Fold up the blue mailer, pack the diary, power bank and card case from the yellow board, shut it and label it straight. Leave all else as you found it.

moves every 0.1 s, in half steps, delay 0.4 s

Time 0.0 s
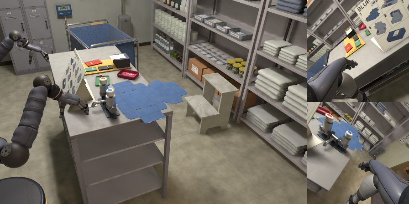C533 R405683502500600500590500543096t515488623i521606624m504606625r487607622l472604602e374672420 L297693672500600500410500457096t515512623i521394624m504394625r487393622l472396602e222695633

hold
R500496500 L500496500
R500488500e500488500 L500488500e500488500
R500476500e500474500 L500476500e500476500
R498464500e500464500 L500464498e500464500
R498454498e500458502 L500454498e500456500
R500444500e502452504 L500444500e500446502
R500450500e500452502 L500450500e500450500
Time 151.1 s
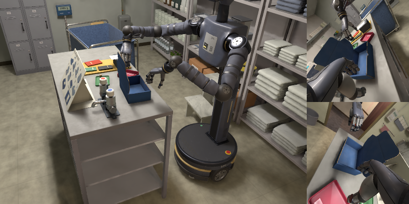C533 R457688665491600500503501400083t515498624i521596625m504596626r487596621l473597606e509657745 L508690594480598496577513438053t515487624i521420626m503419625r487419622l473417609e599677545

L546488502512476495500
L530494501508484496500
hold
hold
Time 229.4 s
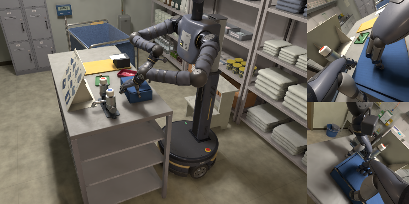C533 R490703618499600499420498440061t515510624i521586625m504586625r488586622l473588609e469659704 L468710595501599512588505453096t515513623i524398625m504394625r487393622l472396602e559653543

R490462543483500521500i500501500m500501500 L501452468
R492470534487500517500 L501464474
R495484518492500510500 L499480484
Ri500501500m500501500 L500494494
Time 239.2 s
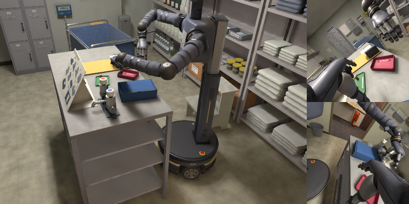C533 R488689691510599502495502400096t515488623i521604625m504607625r487607621l472603603e503636790 L444688639486593535533538413072t515512623i515395624m506457575r490460566l479461560e520650555

Rt500509500i500493499m500488500r500488500l500488502 L464504580522504509500t500491499i500512500
Rt500510500i500491500m500488500r500488500l500488501 L464502580522504509500t500489500i500512500e463544558
Rt500511500i500490500m500488500r500488500l500488500 L464504580522502507500t500488500i500512500e463542564
Rt500509500i500489500m500488500r500488500l500490500 L464502582522502509500t500488500i500505500e467546570
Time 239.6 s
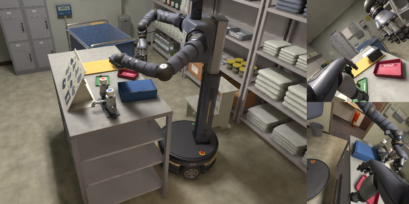C533 R488689691510599502495502400073t515505625i521592626m504593625r488594621l472591609e503636790 L439688651484588545530548418050t515500625i515414625m506457575r490460566l479461560e514657562

Rt500509500i500489500m500488500r500488500l500496500 L464504582522502509500t500490500i500505500
Rt500503500i500489500m500495500r500495500l500498500 L464504580522502507500t500491500
Rt500503500i500494500m500496500r500496500l500499500 L466504578522502507500t500499499i500506499l500500499
Rt500503499i500497499 L469506573520502507500t501487497i502517496m500500497r500500497l500500498
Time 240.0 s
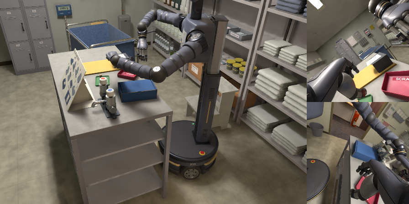C533 R488689691510599502495502400048t515517625i521581626m504578625r488578622l472575609e503636790 L431688669481578560525563426030t515486625i515427625m506457575r490460566l479461560e507666575

Rt501513497i500494498m500495499 L479520569518502507500t500499500i500501500m500499500r500500499l500501500
Rt500505499i500497499m500499499 L489536563516500507500t501487498i501509498m500500499r500500499l500500499e498534576
Rt501509498i500495499m500498499 L496540554512500505500t499502501i498491502m500500502r500500501l500500501
Rt499495501i500503501m500501500 L500532540510500504500m500500501r500500501
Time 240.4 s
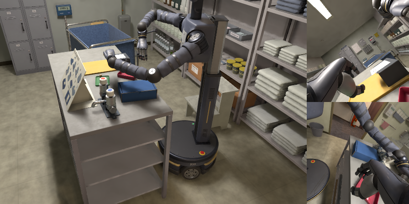C533 R488689691510599502495502400034t515521625i521571626m504571625r488571622l472573609e503636790 L423689687479566572520575437018t515479624i516434624m506457574r490460566l479461559e502676594

Rm500501501 L503520522
hold
L500500500i500499500
hold
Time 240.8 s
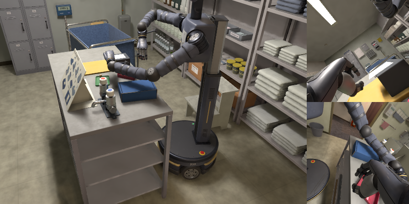C533 R488689691510599502495502400023t516530623i521566624m504569624r488571622l472573609e503636790 L422696699477558578516581444014t515473624i515433625m506457574r490460565l478461559e502682609

L500502504
L499516522502500500500
L500530540504502502500
L500526548
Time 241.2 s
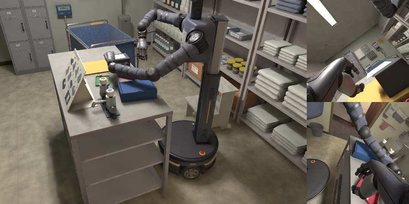C533 R488689691510599502495502400031t515524624i521570625m504570625r488571622l472573609e503636790 L422697699477557579516582445018t515476624i515430625m506456575r490460566l478461560e502683610

L500510544
L500502538
L499500532e493488520
L501500520
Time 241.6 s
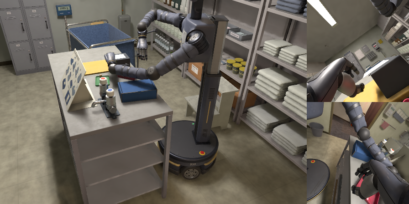C533 R488689691510599502495502400031t515524624i521570625m504570625r488570622l472573609e503636790 L422701706477556580515583446018t515476624i515430625m506456575r490460566l478461560e502684619

hold
hold
hold
hold
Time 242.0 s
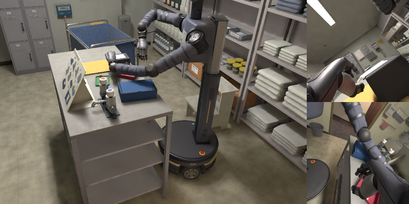C533 R488689691510599502495502400031t515524624i521570625m504570625r488570622l472573609e503636790 L422702713477556580515583446018t515476624i515430625m506456575r490460566l478461560e501682624

hold
L500500498
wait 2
L500498500
hold
Lt500497500i500504500
Lt500496500i500505500
hold
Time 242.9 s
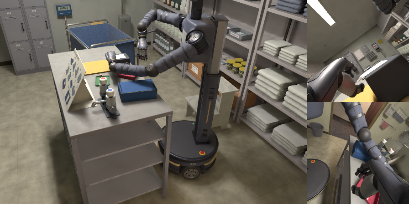C533 R488689691510599502495502400031t515524624i521570625m504570625r488570622l472573609e503636790 L422702713477556580515583446018t515476624i515430625m506456575r490460566l478461560e501682623

Lt500497500i500505500
Lt500497500i500505500
Li500505500
Lt500497500i500505500
Lt500497500i501505500
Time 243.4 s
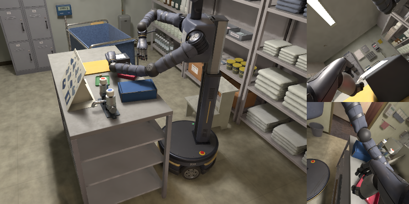C533 R488689691510599502495502400031t515524624i521570625m504570625r488570622l472573609e503636790 L422702713477556580515583446011t515472624i515435625m506456574r490460566l478461560e501682623

Lt500497500i501505500
Lt500497500i501506500
Lt500497500i501505500
Lt500496500i501505499
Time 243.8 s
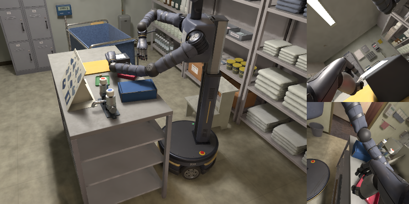C533 R488689691510599502495502400031t515524624i521570625m504570625r488570622l472573609e503636790 L422702713477556580515583446005t515469624i516441626m506456574r490460566l478461560e501682623

Li500502499
Lt500496500
Lt500496500
Li500499500
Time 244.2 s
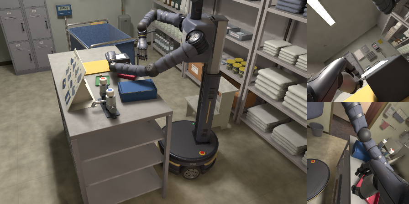C533 R488689691510599502495502400031t515524624i521570625m504570625r488570622l472573609e503636790 L422702713477556580515583446000t515465624i517447626m506456574r490460566l478461560e501682623

Lt500496500
Lt500496500
Lt500499499i500503499
L500500500t500495498i501508498m500500498r500500498l501500499
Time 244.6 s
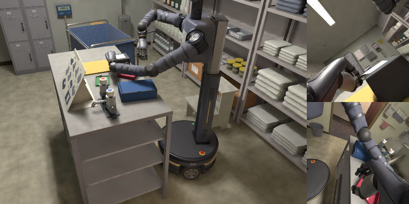C533 R488689691510599502495502400031t515524624i521570625m504570625r488570622l472573609e503636790 L422702713477556580515583446000t515461624i516447625m506456574r490460566l478461560e501682623

Lt501490496i502513495m500500497r500500497l501500497
Lt501489496m500500497
L500498498t501488495i502512495m500500497r500500497l501500497
L500492498m500500497r500500497l501500498
